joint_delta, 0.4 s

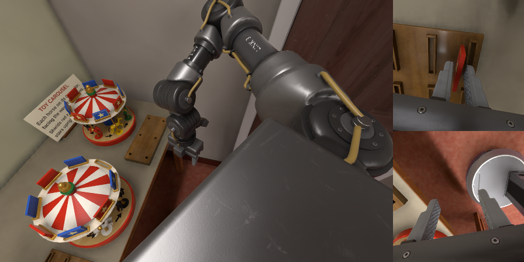R joints 96 34 -125 136 -63 -18 83, 350 -250 182, 0 0 -100, -98 -21 0, 57. L joints 77 51 -123 105 -50 -18 -105, 401 371 49, 0 0 -100, 91 42 0, 18. Torso joints 870. Base. Camera 103 -53 758, 43 -43 -80, -71 -71 0

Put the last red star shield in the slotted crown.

R500499500500500500501500 L493497500491508499495500 B500500500
